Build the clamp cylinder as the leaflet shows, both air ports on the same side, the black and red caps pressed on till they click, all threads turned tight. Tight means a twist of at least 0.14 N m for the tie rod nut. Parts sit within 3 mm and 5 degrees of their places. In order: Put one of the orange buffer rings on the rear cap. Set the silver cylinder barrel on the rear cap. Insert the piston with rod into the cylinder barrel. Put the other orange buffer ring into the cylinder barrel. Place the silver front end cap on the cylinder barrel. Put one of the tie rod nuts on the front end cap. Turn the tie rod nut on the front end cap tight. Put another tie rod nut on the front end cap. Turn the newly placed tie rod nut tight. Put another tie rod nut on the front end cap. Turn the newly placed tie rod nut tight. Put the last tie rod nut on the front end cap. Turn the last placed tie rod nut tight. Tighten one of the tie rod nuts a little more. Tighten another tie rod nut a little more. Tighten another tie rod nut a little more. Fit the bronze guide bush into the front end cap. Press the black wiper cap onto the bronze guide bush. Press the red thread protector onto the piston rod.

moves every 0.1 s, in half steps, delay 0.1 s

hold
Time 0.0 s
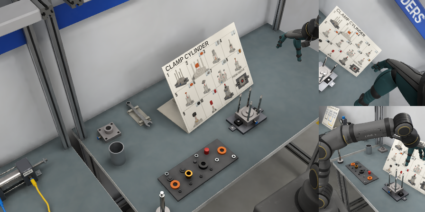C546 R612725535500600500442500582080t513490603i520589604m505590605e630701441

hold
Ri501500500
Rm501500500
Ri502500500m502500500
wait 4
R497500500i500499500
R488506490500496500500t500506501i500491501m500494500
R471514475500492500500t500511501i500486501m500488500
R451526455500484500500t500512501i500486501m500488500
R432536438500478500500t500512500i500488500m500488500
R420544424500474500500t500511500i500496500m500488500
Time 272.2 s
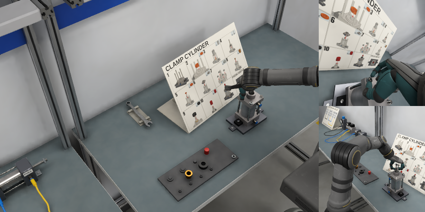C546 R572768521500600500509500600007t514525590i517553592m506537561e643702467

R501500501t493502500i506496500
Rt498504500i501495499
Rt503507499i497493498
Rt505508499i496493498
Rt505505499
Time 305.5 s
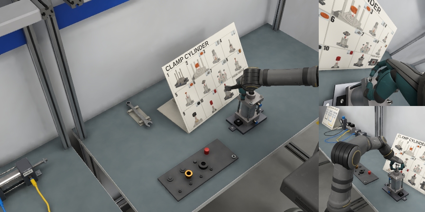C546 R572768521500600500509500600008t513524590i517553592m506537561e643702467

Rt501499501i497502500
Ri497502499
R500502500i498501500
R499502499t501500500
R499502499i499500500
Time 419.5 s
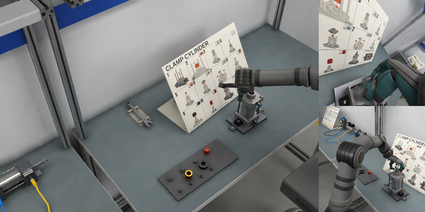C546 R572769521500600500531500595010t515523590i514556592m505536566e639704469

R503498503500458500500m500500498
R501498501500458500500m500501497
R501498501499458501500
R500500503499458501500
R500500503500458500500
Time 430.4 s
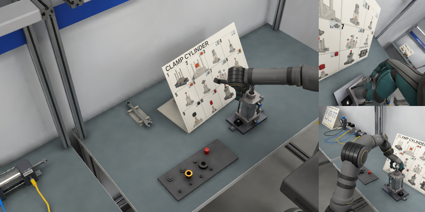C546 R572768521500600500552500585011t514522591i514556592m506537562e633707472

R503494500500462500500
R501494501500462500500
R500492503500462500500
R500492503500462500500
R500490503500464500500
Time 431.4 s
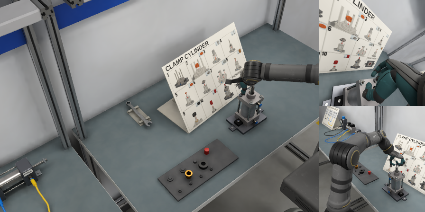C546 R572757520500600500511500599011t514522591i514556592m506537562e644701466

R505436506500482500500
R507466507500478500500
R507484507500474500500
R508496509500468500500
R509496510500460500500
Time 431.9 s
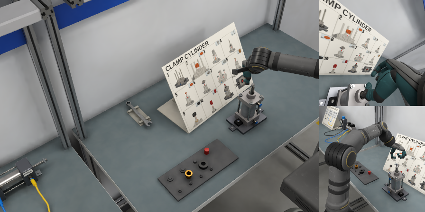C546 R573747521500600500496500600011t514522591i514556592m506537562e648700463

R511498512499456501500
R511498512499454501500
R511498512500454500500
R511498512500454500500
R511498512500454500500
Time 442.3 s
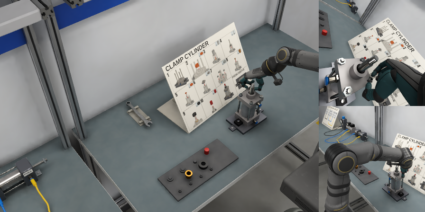C546 R582768530500600500405500530011t514523591i514556592m506537562e653700465

R499500501500458500500
R500500500500458500500
R500500500500458500500
R500500500500458500500
R499500501500458500500
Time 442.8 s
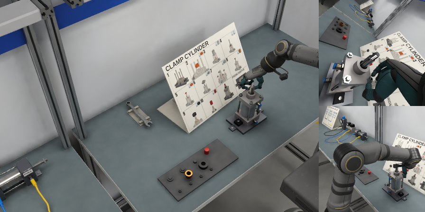C546 R582768530500600500400500497011t514523591i514556592m506537562e650701471

R499500501500458500500
R499500501500460500500
R501500501499472501500
hold
hold
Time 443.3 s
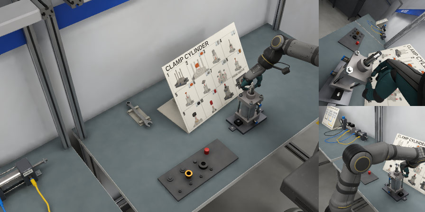C546 R582768530500600500406500467011t514523591i514556592m506537562e646704477

hold
Rt500502500i500497500
R500500500t500504500i500495500
Rt500504500
Rt500504500i500495500
Ri501495500
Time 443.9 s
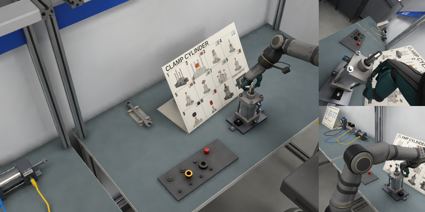C546 R582768530499600500406499466006t514526591i515552592m506537562e646704478

Ri501495500
Rt500502498i501495497
Rt502513492i503486490m500500498
Rt503522485i505479482m500500497
Rt504524483i506478480
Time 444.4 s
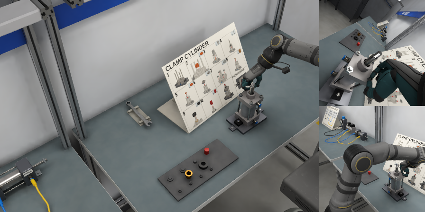C546 R581768530499600500406499466003t514527590i515548592m506537562e646704478

Rt504526482i506476480m500500497
Ri506475479
Rm500500497
Rt504526481
hold
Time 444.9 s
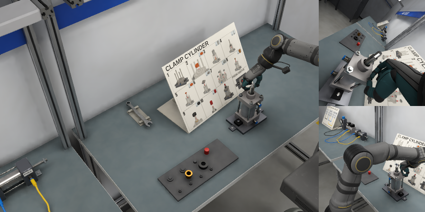C546 R582768530499600500406499466002t515528591i515549593m506537557e646704478

Rm500500498
hold
hold
Ri506475477m500500498
hold
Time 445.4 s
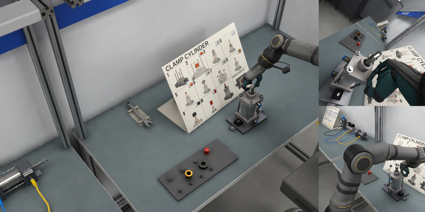C546 R582768530499600500406499466002t515528591i515549593m506537554e646704478

hold
hold
R501502501500514500500
R503502500500530500500
R503502500500540500500
R503502500500542500500
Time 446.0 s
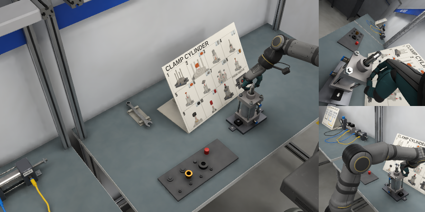C546 R582768530499600500404499473002t514528591i516549593m506537553e647703476

R503502500499542499500
R503502500499542499500
R503502500500542500500
R503502500500542500500
R503500500500542500500
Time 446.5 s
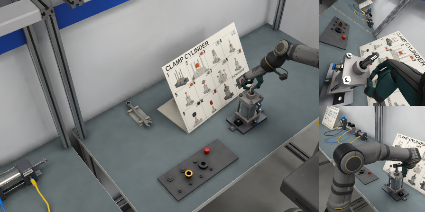C546 R582768530500600500400500505002t514528591i516549593m506537553e650701470

R503500500500542500500
R503500500500542500500
R503500500500540500500
R501500501500528500500
hold
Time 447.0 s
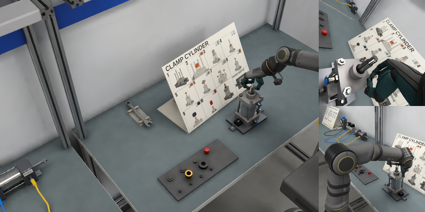C546 R582768530500600500407500536002t513528591i516549593m506537553e654700464

hold
hold
R503502500500510500500
R503502500500518500500
R503502500500524500500
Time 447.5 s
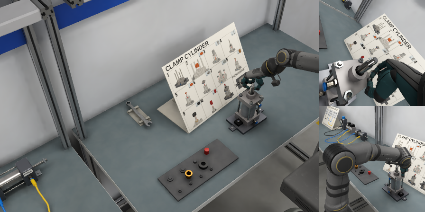C546 R582768530500600500410500543002t513528591i516549593m506537553e654699463

R503502500500524500500
R503502500500524500500
R503500500500524500500
hold
hold
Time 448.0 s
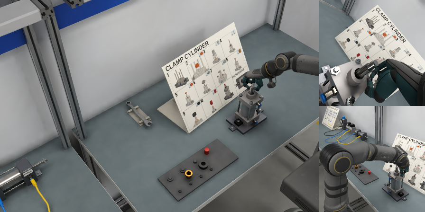C546 R582768530500600500419500559002t513528591i516549593m506537553e656699462

hold
R501500501500502500500
Rt507525480i506475477m500501499
hold
hold
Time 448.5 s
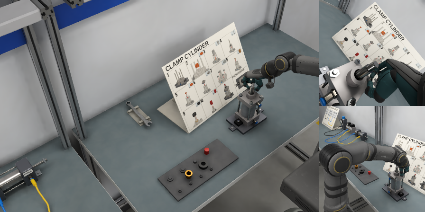C546 R582768530500600500421500562002t513528591i516549593m506537553e656699461

R503500500500506500500
R503500500500510500500
R501500501499510501500
hold
hold
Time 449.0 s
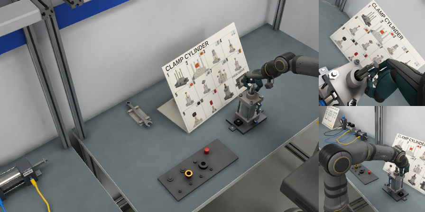C546 R582768530499600500424499565002t513528591i516549593m506538552e656699461

hold
Rt504515492i503485490
Rt499500500i500499500
Rt500499500i500501500
Rt500498500i500502500
Rt501497500i500503500
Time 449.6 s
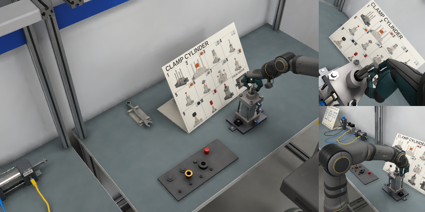C546 R582768530499600500424500565004t513527591i515550593m506538552e656699461

Rt501497500i500503500
Rt501494500i500506499m500499504
Rt500497500i499505499m500499505
Rt501498500i499503499
Rm499500505
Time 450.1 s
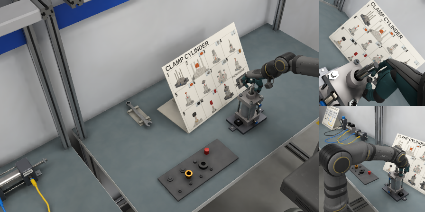C546 R582768530499600500424499565011t514522591i515556592m506537556e656699461

Rt501501500m499500505
hold
Rm500500503
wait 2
R501500501500486497500
R501502501500472497500
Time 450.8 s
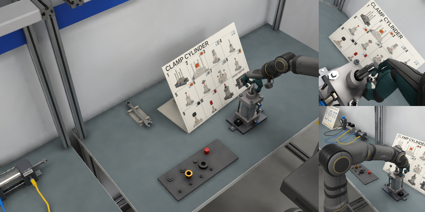C546 R582768530499600500424499565010t515523591i514556592m505537562e656699461

R501502501500460497500
R500500503500458500500
R499500501500458500500
R499498501500458500500
R499500501500456500500
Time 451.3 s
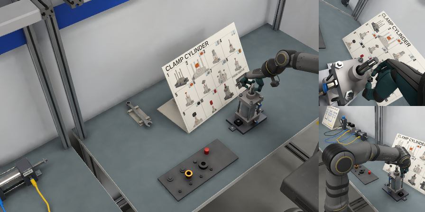C546 R582768530501600500410501543010t515523591i514556592m505537562e654699464

R499500501500456500500
R499500501499458501500
R500500500499458501500
R501500501499458501500
R501500501500458500500
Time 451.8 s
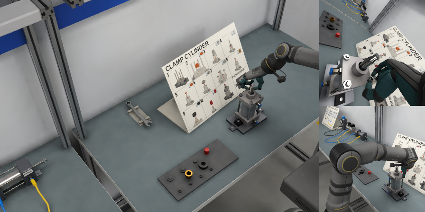C546 R582768530500600500401500511010t515523591i514556592m505537562e651701468

R499500501499458499500
R499500501499458499500
R499500501500458500500
R500500500500458500500
R500500500500458500500
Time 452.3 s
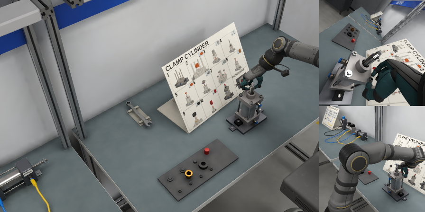C546 R582768530501600500402501478010t515523591i514556592m505537562e647703475

R500500500499460499500
R501500501499472499500
R501500501
hold
hold
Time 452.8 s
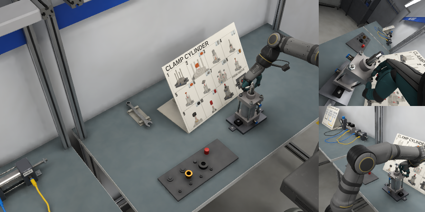C546 R582768530501600500411501454010t515523591i514556592m505537562e644705480

R499500501t500504500i500495500
hold
Ri501495500
Rt500502500i501495500
Ri501495500
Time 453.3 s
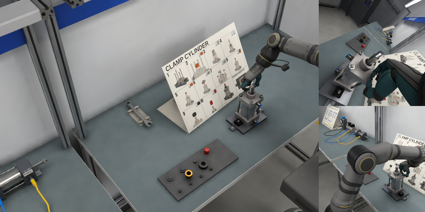C546 R582769530501600500411501454005t515526591i515552592m505537562e644706480

Rt500497500i501495500
Rt501503497i501495497
Rt502514491i503486490m500500498
Rt503524485i505479482m500500497
R501498501t503524484i505478480
Rt504526483i506476479m500500497
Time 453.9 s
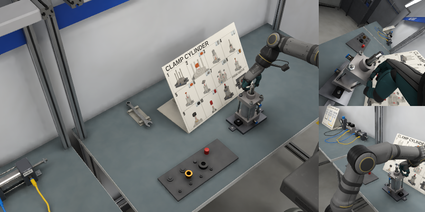C546 R581769530501600500411501454003t515527590i515548592m505537561e644706480

Rt504526482
Rm500500497
Ri506475478
hold
Rm500500498
hold
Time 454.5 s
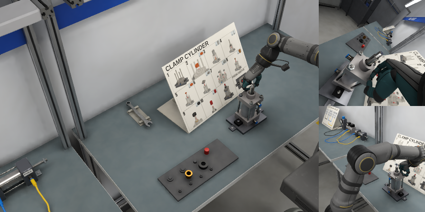C546 R581768530501600500411501454002t515528591i516549593m505537556e644706480

R501500501499502501500
R501500501499510501500i506475477m500500498
R501500501500520500500
R501500501501526501500
R501500501501528501500
R500500503500528500500
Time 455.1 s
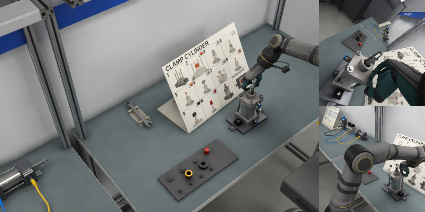C546 R582768530501600500406501465002t514528591i516549593m505537553e645704478

R500500503500528500500
R500500503500528500500
R500500503500526500500
R500500503500518500500
R500500503500510500500
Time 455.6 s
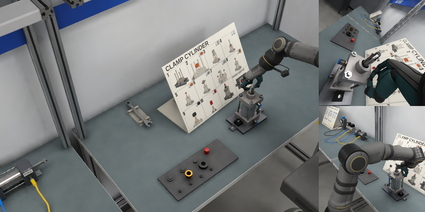C546 R582768530501600500401501484002t513528591i516549593m505537553e648702474

hold
hold
R501500504500508500500
R501500504500514500500
R501500504500520500500
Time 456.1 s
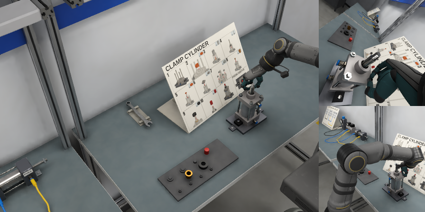C546 R582768530501600500401501489002t512528591i516549593m505537553e648702473

R501500504500518500500
R501500504500514500500
hold
hold
hold
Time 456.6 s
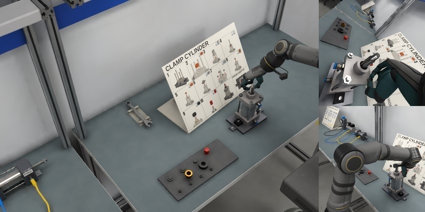C546 R582768530501600500400501499002t512528591i516549593m505537553e650701471

R501500504500508500500
R501500504500516500500
R501500504500520500500
R501500504500520500500
R501500504500514500500
hold
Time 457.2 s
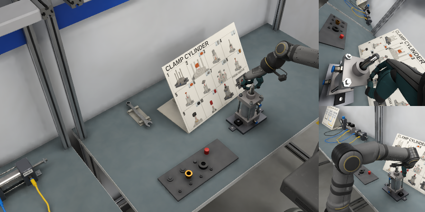C546 R582768530501600500400501508002t512528591i516549593m505537553e651701469

R501502504500504500500
hold
hold
R501502504500510500500t508526480i506475476m500501499
R501502504500518500500
